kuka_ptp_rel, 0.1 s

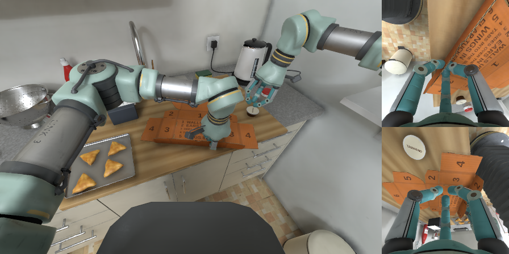R joints 108 41 -105 80 -95 97 37, 568 -235 171, 0 23 -97, -87 49 11, 12, tips 0 -14 147, 12 7 146, -12 7 147. L joints 94 3 -94 100 -131 104 121, 448 -78 82, 18 -1 -98, 55 83 9, 0, tips 0 7 146, 8 -4 147, -6 -2 145. Torso joints 403. Base. Head 0 47. Camera 107 -2 528, 68 0 -73, 0 -100 0

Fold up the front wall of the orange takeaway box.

R: GRIP(12.1)
L: PTP_REL {A1 0.01, A2 -0.12, A3 -0.01, A4 -0.15, A5 -0.02, A6 0.05, A7 0.18}
L: GRIP(21.4)
